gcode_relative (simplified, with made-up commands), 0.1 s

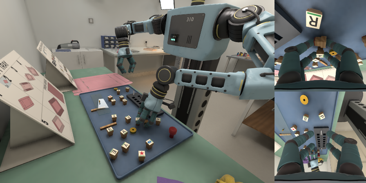R 334 -180 152, 0 34 -94, -100 0 0, 30, tips 19 -23 131, 19 23 131, -19 23 131, -19 -23 131. L 419 134 32, 29 -18 -94, 51 86 0, 22, tips 19 19 130, 19 -20 130, -19 -15 129, -19 15 129. Base. Camera 671 471 374, -49 -75 -44, -85 52 6

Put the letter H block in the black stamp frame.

T1 G91 G1 X0.0 Y0.0 Z0.0 A0.0 B0.0 C0.0 S29.8
T2 G91 G1 X0.2 Y-0.6 Z13.5 A0.0 B0.0 C0.0 S7.0
